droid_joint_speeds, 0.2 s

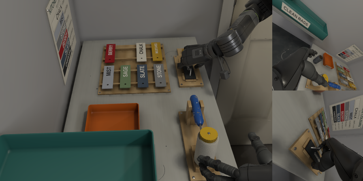R joints -18 49 -12 127 -10 -92 41, 282 -444 20, -20 -55 -81, 94 -35 1, 30, tips 15 16 125, 15 78 126, 6 43 68, -10 42 59, -22 41 53. L joints 29 27 -17 103 69 -60 58, 510 78 233, -6 -94 -33, -98 -1 19, 96, tips 15 12 123, 21 -106 124, 4 -106 125, -13 -107 122, -28 -104 102. Torso joints 396. Base. Camera 809 358 721, -27 -71 -66, -93 38 -3

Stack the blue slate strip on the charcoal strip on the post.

[0.00, 0.01, 0.02, 0.03, 0.02, -0.03, -0.01, 0.68, 0.000, 0.000, 0.000, 0.000, 0.000, 0.000, 0.000, 0.005, 0.015, 0.000, -0.004, 0.009, 0.002, -0.002, 0.006, 0.00, 0.00, 0.00, 0.00, 0.00, 0.00, 0.00, 0.00, 0.000, 0.000, 0.000, 0.000, 0.000, 0.000, 0.000, 0.000, 0.000, 0.000, 0.000, 0.000, 0.000, 0.000, 0.000, 0.000, 0.000, 0.000, 0.00]
